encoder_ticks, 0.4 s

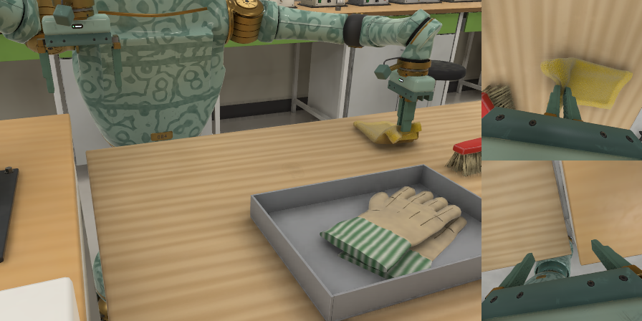R joints 150 48 -104 127 154 -106 109, 421 -181 186, 0 0 -100, 0 -100 0, 110. L joints 82 77 -55 94 126 -122 -43, 521 498 53, 1 1 -100, -99 16 -1, 8. Torso joints 130. Camera 1294 -195 412, -85 32 -42, 35 94 1
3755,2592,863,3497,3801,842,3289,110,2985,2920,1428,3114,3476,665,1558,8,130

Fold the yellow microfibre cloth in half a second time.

3754,2593,863,3498,3801,842,3288,110,2952,3063,1430,3237,3518,727,1530,5,130
